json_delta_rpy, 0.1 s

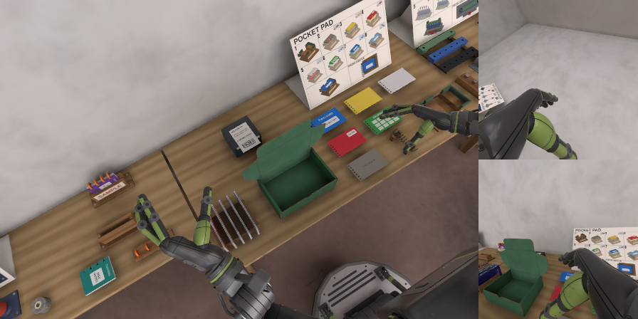R 443 -222 238, 21 73 -65, 95 0 32, 96, tips 15 -12 123, 21 106 124, 4 106 125, -13 107 122, -28 104 102. L 449 391 571, 94 -30 15, -21 -88 -42, 96, tips 15 12 123, 21 -106 124, 4 -106 125, -13 -107 122, -28 -104 102. Base. Camera 187 324 1070, 46 -12 -88, -49 -86 -15

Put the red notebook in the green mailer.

{"right": {"position": {"x": -1.7, "y": 0.0, "z": -1.8}, "rotation": {"roll": 0.0, "pitch": 1.1, "yaw": -0.2}}}
